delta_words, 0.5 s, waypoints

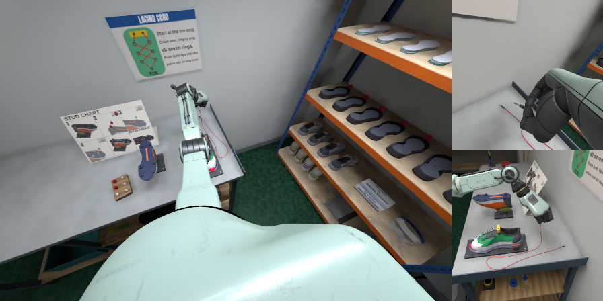R -189 628 805, -25 94 23, 65 -1 76, 0, tips 22 46 129, 25 64 131, 8 55 75, -14 52 67. Base. Camera 822, 0 81 59, 100 0 0

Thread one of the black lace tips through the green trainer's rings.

R right 49 down 6 near 56 tipaway 3 ccw 9 tipright 2t503517490i504482487m500499501r500500500 B500500500
